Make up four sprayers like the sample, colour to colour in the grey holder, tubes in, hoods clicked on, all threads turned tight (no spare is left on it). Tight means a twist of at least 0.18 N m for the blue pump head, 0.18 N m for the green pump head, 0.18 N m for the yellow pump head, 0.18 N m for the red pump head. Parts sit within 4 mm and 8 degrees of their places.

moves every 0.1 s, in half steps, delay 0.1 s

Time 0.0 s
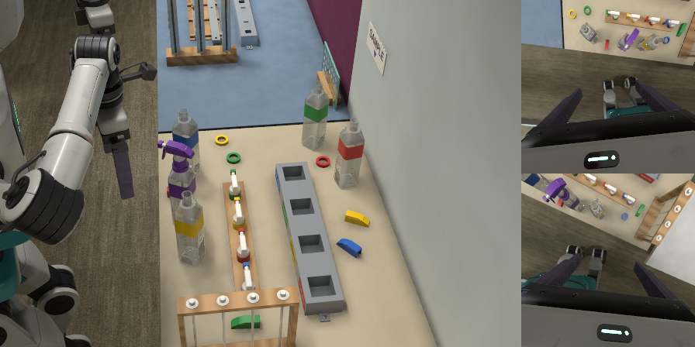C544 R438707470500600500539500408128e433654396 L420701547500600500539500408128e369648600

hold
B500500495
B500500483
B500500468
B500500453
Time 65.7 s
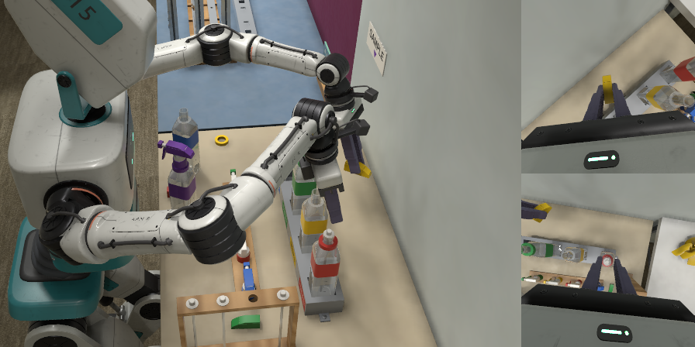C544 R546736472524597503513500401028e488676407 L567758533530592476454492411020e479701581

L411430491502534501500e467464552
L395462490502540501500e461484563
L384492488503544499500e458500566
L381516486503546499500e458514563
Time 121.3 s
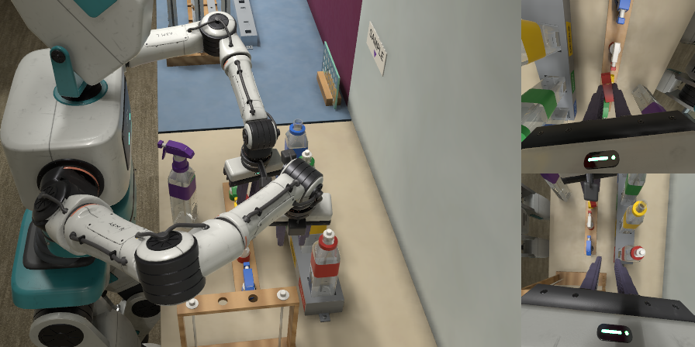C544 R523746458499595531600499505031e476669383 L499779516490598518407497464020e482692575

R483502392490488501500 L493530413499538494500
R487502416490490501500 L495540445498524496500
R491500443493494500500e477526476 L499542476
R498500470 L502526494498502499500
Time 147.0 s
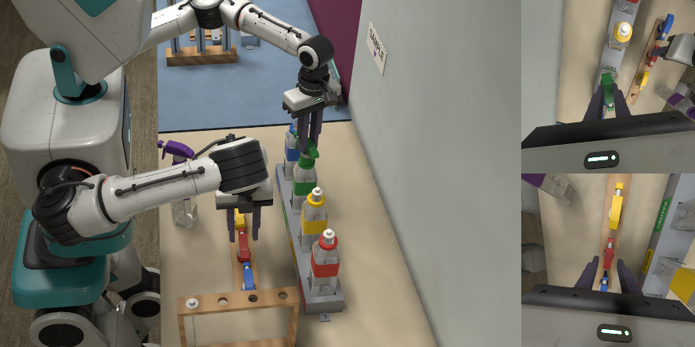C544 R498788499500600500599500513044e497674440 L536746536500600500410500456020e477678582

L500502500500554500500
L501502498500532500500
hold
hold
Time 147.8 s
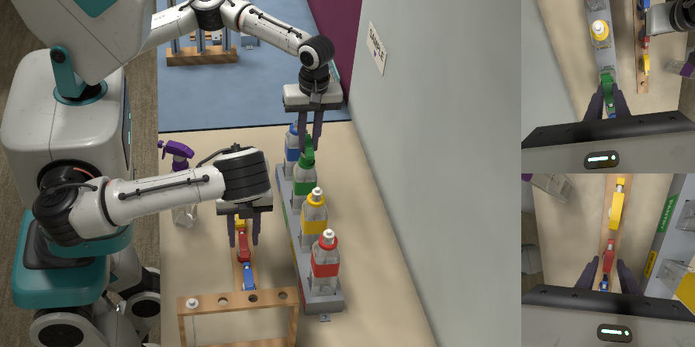C544 R498794500500600500599500513044e499679440 L536746536500600500401500489029e477679582

R500520500e505524496
R500506500 L500500500
hold
R501500498500500500466
hold
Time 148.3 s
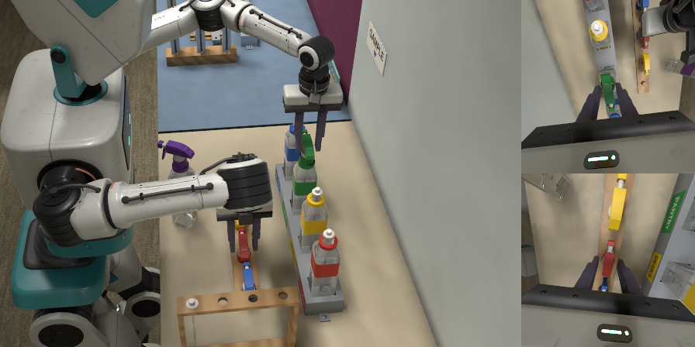C544 R498797500500600500599500513044e500684440 L536747536500600500400500490036e477679582

R500500500
hold
hold
hold
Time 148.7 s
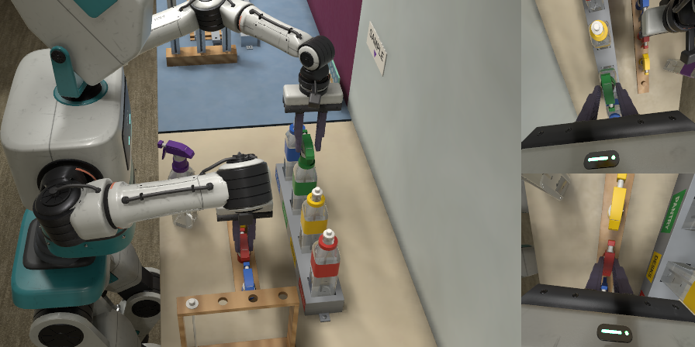C544 R498798499500600500599500513020e500684440 L536747536500600500400500490036e477679582

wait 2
R500472500 L500476500
R504444498 L500454500500500500496e494472494
R515424488500492500500 L498448499
R532414475500484500500 L498458499
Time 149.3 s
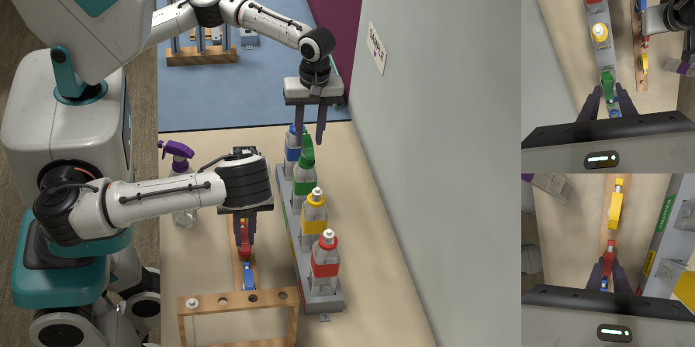C544 R499789499500600500599500513020e499681438 L536740536500600500400500490036e477676582

R550410463500478500500e485456441 L500476500
R561408456500472500500e484462440
R566408452500470500500e482472442 L500500500
R567412450497470501500e483478449
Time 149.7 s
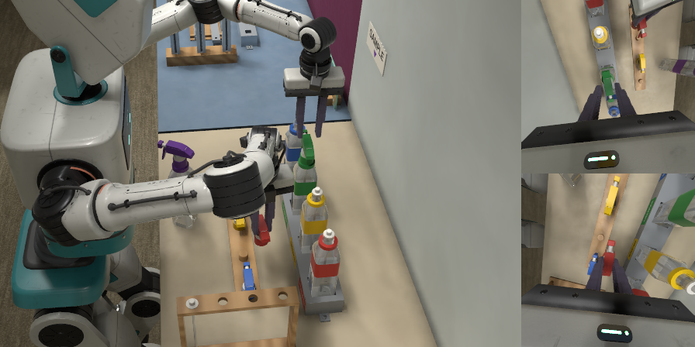C544 R512766489500600501594500534020e495670421 L536736536500600500400500490032e476674581

R567412450498470499500e483482456
R566412452498470499500e483482463
R567412450500468500500e485484474
R566414452500468500500e489486484
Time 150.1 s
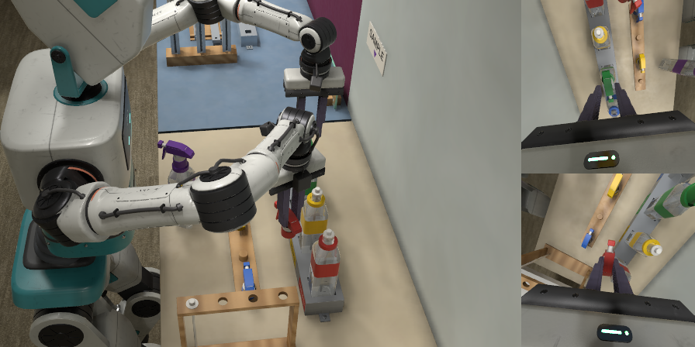C544 R525749479500600500585500553020e492667414 L536736536500600500400500490032e476674581

R561426456498472499500e494490491
R552444462498476499500e497494498
R536480473498484499500
R519508486498492499500
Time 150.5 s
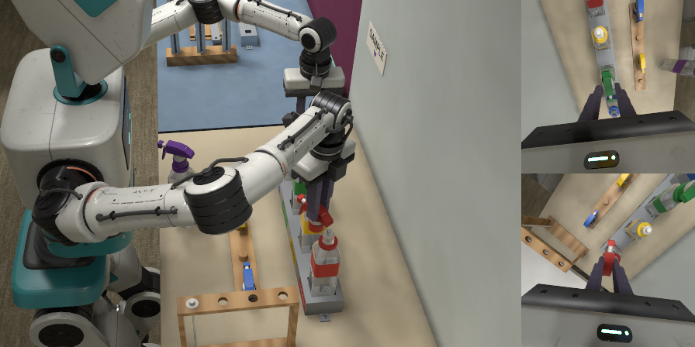C544 R538734470500600500573500569020e491665412 L536736536500600500400500490032e476674581

R509514494
hold
hold
hold
R501502506501500484500
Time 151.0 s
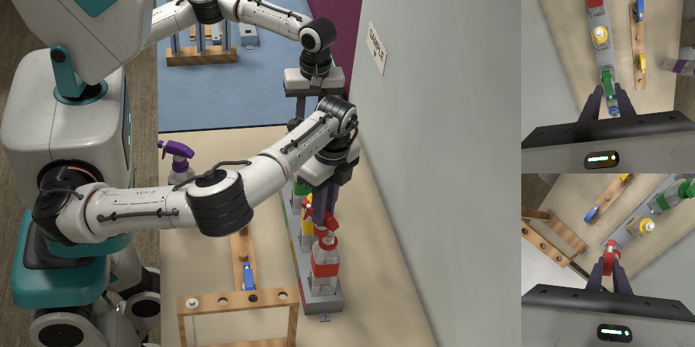C544 R540737469500600500571500570020e491666411 L536736536500600500400500490032e476674581

R504502509500500469500
R504500509499500464500
R504502509499500464500e480478480
R503512507500498474500e487486487
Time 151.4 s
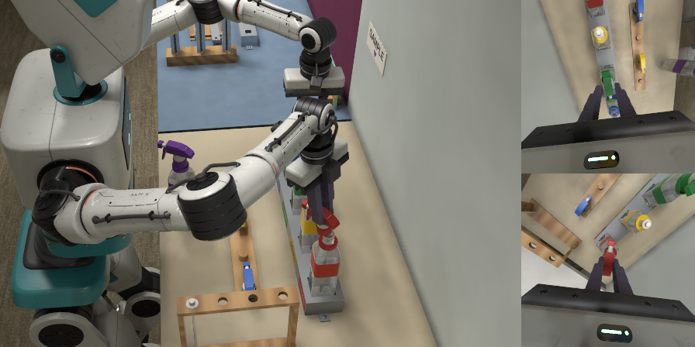C544 R540737470519598499570487570020e488663407 L536736536500600500400500490032e476674581

R501520506501498487500e497498493
R501516503502500494500
hold
hold
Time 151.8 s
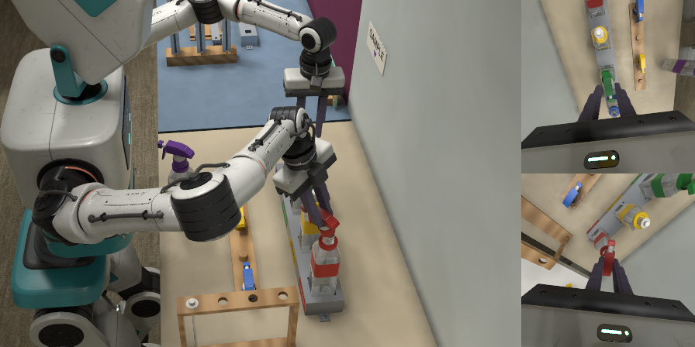C544 R541740472532595500567477571020e487662405 L536736536500600500400500490032e476674581

hold
R500502500
R500504500
R500506500
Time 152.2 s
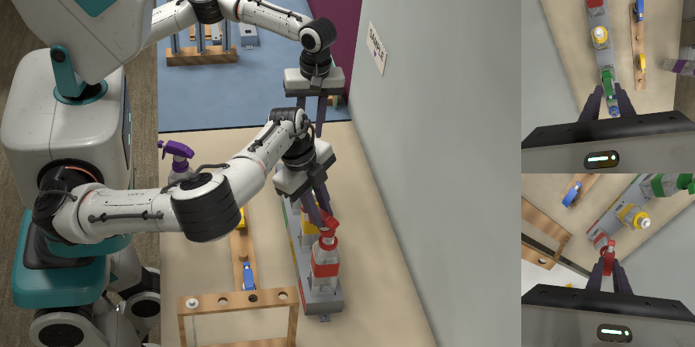C544 R541740472532595500567477570020e487662405 L536736536500600500400500490032e476674581

R500506500
R502506501
R504504500
R507504500
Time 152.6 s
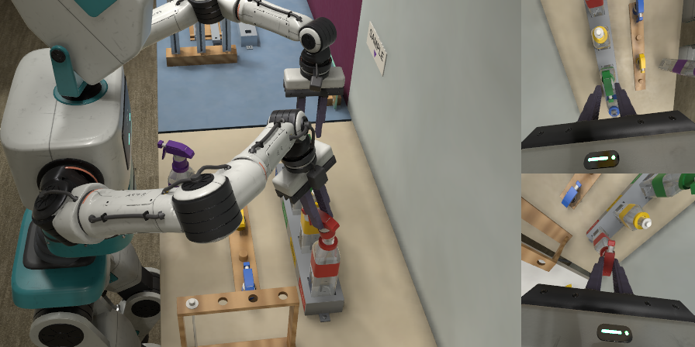C544 R541742472532595500567477571020e487662405 L536736536500600500400500490032e476674581

R506504499
R504504500
R503504499499500502500
R503504499500500507500
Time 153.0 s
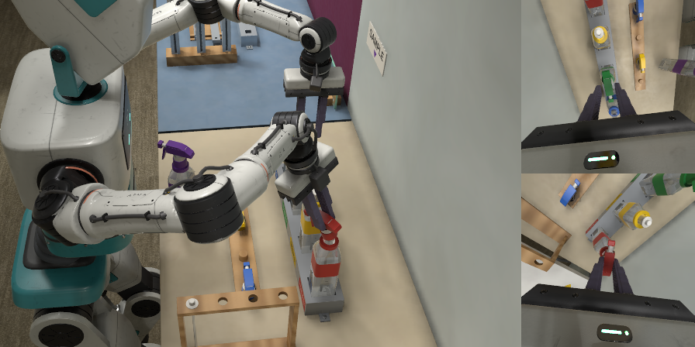C544 R542743472532595500567477571020e488663406 L536736536500600500400500490032e476674581

R504502500500500514500
R506502499500500519500
R507502500500500519500
R506502502500500519500
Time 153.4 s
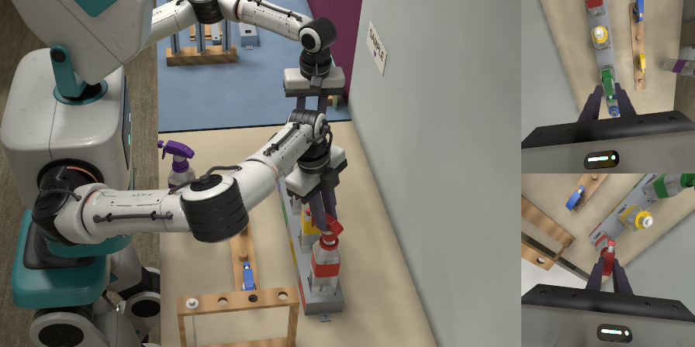C544 R543743471521598500569485571020e490665408 L536736536500600500400500490032e476674581

R504500500500500519500
R504502500500500519500
R504502500500500519500
R504504500499500516500
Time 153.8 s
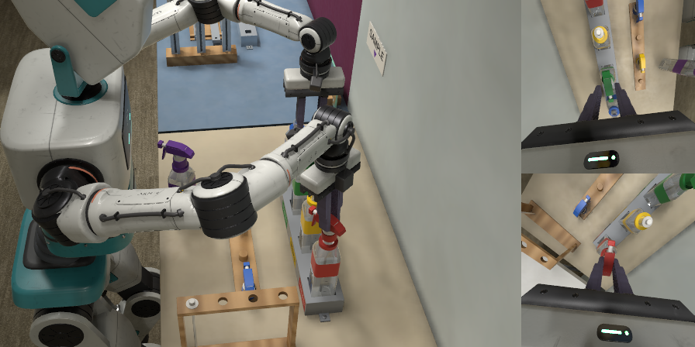C544 R544744472506600500571496571020e493669413 L536736536500600500400500490032e476674581

R502506501
R500508500
R500508500
R501506498e499498502
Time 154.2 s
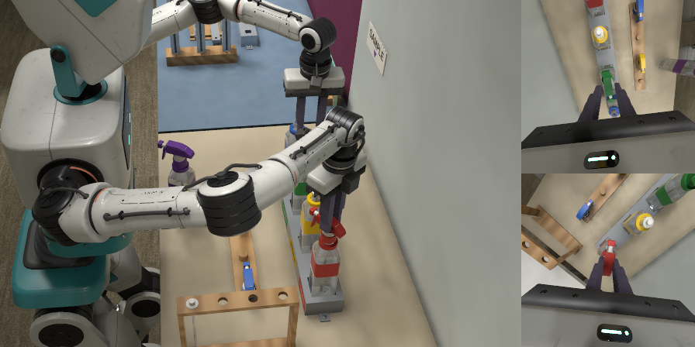C544 R544745472500600500571500571020e495671416 L536736536500600500400500490032e476674581

Re499496502
hold
hold
hold
R500504500500530500500
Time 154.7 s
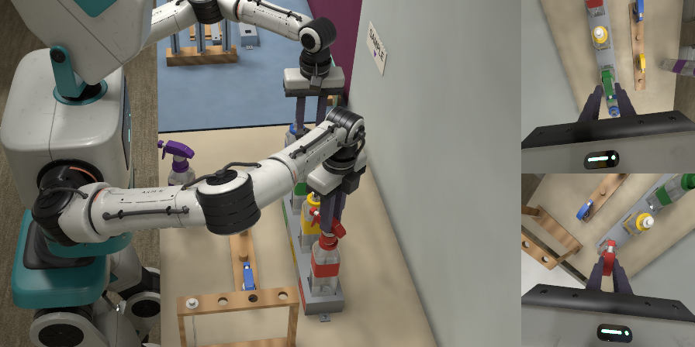C544 R544745472500600500571500571020e494671416 L536736536500600500400500490032e476674581

R500502500500562500500
R502502501500586500500e496486507
R500502500500604500500
R500502500500610500500e495484508
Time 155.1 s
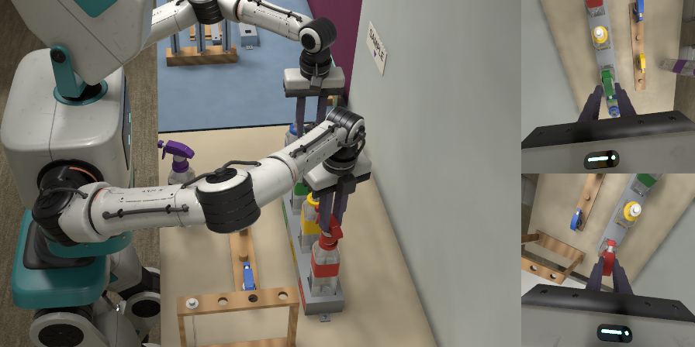C544 R545745472500600500593500536020e494669417 L536736536500600500400500490032e476674581

R501502498500612500500
R500502500500612500500e495482508
R500502500500610500500
R500502500500596500500
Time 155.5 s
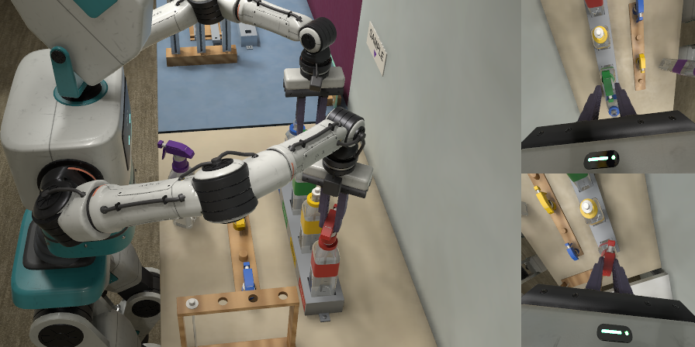C544 R545745472500600500588500453020e493665418 L536736536500600500400500490032e476674581

R500502500500578500524e501504498
R500502500500544500500
R500502500500514500500
hold
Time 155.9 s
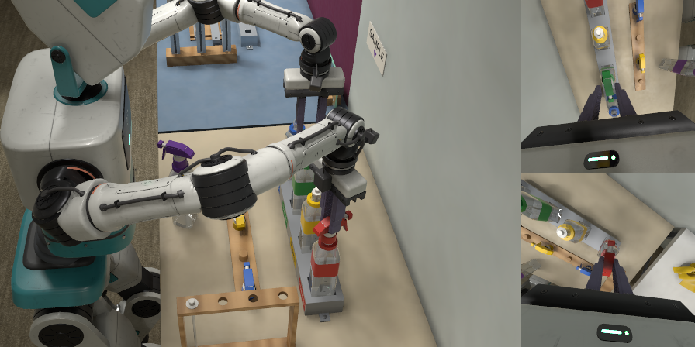C544 R545745472501600500549500413020e493665418 L536736536500600500400500490032e476674581

hold
hold
R497500498
R477500488
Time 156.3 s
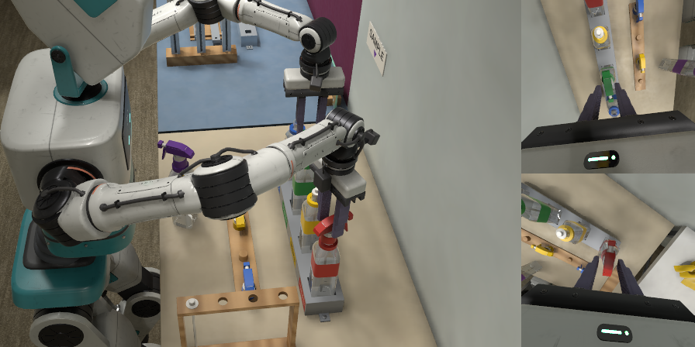C544 R544745472500600500548500413044e493665419 L536736536500600500400500490032e476674581

R460498477
R471498482
R490500494
hold
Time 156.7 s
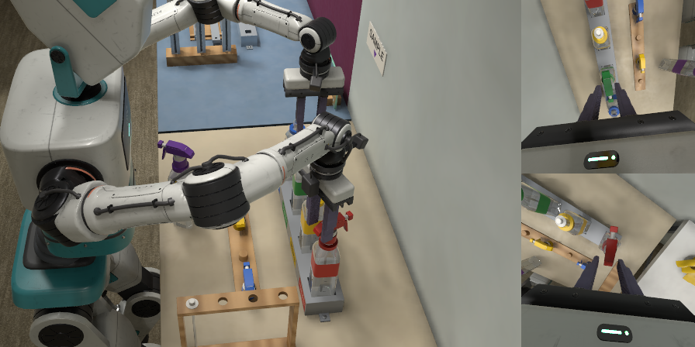C544 R539745468501600500549500413044e490663412 L536736536500600500400500490032e476674581

hold
R475500484e487490480
R458500466501500503462e476484456
R483500456
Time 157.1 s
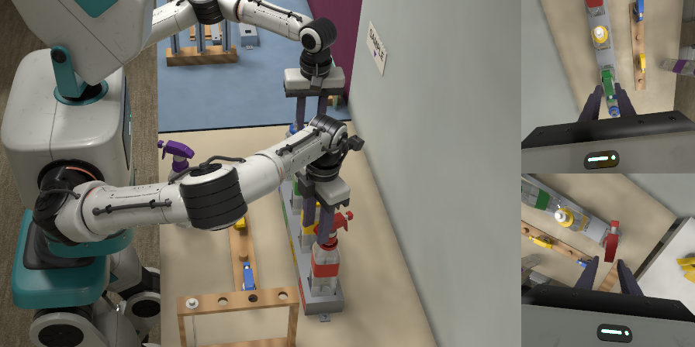C544 R535745466500600500549500413044e489662411 L536736536500600500400500490032e476674581

R521500456500500500500e498518473
R538502477e511528493
R534502502500498500500e516520515
R503500528498484499500
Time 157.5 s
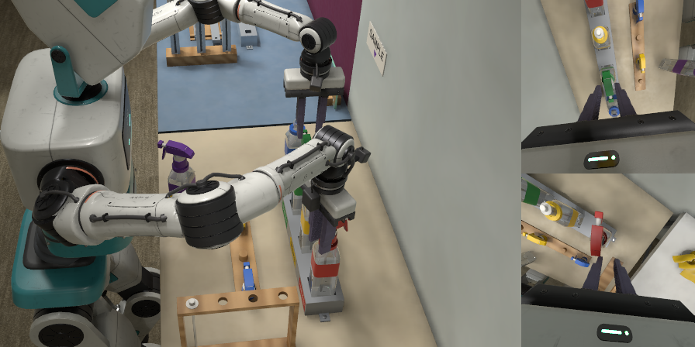C544 R539745459500600501549501413016e488665404 L536736536500600500400500490032e476674581

R474500545498466499500
R473500566500450500500
R489500581500438500500
R525500577500434500500e526514568
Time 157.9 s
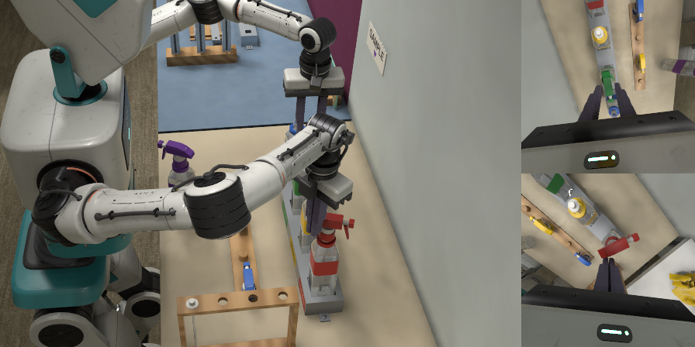C544 R536746471500600500572500431002e491666410 L536736536500600500400500490032e476674581

R555502559502434501500e526526571
R573502523503434499500e522534554
R579502484501434498500e516534531
R562500447500434496500e507522493
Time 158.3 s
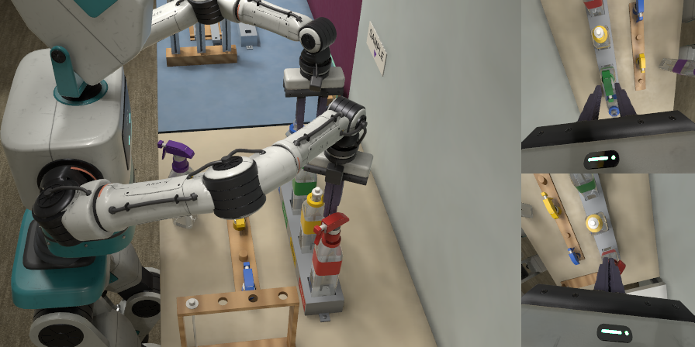C544 R548746480499600500597501476002e496671425 L536736536500600500400500490032e476674581

R528502425501432498500e497510453
R486502420501432498500e485496422
R452500434501434498500
R429500470498434499500
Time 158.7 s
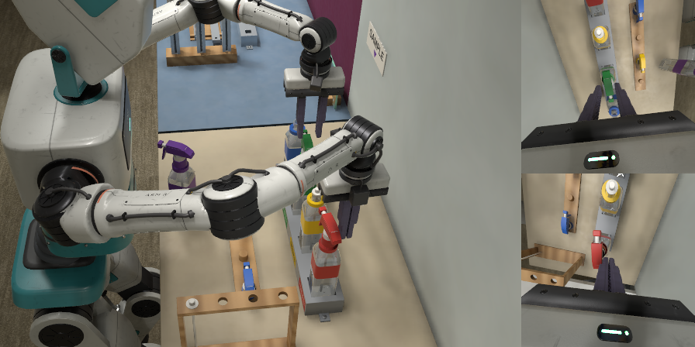C544 R550746465500600500596500527002e496674417 L536736536500600500400500490032e476674581

R419500508497434501500
R435500547499434502500
R467500571501434503500e513498539
R506502580501434503500e524504567
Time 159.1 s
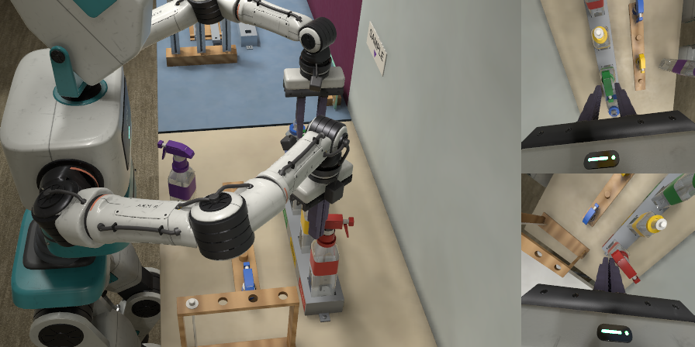C544 R536746469501600500571500571002e492673407 L536736536500600500400500490032e476674581

R542502569500434500500e526514578
R568502538500434500500
R579502502500440500500
R564500474501462498500
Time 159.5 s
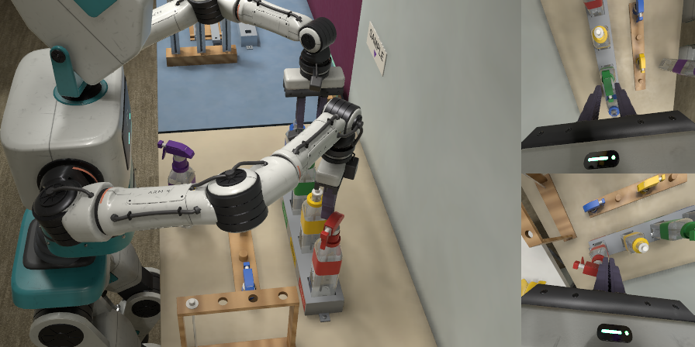C544 R546747481499600499528501596002e497676422 L536736536500600500400500490032e476674581

R537498464
R514480478
R499462494501500498540
R483460497e493472489
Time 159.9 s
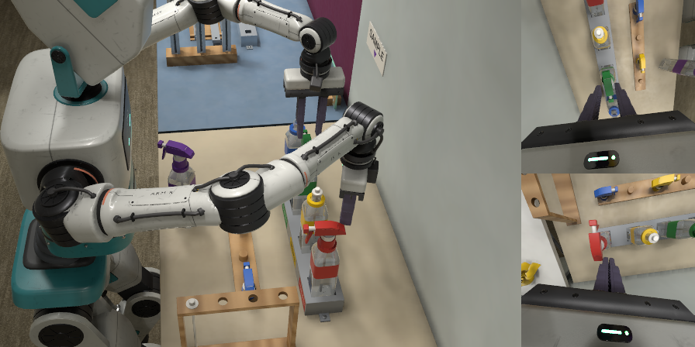C544 R553744475500600500517500599002e498678424 L536736536500600500400500490032e476674581

R471470489
R462484481
R461494480
R477500488
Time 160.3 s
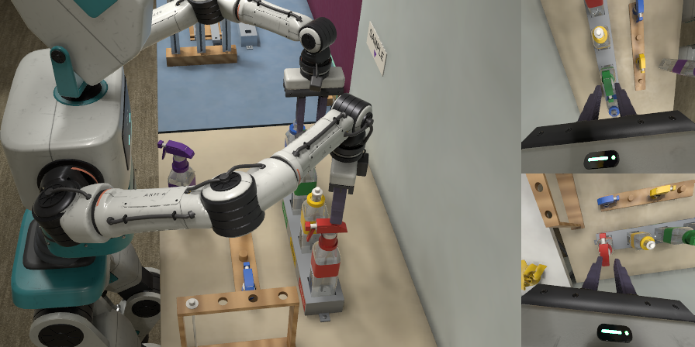C544 R546738473501600500517500599038e496674418 L536736536500600500400500490032e476674581

hold
hold
R500500500
R498500499
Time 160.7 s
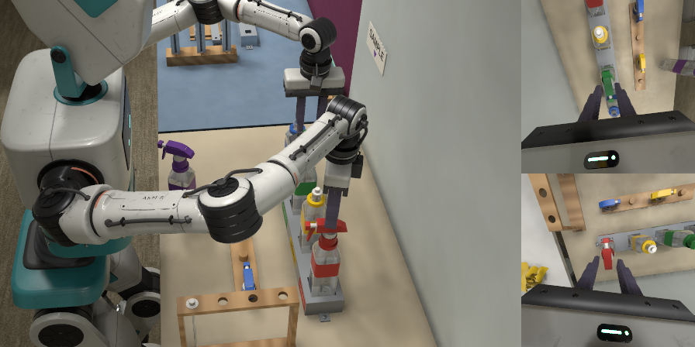C544 R545738472500600500517500599042e495673415 L536736536500600500400500490032e476674581

hold
hold
hold
R500516500500476500500
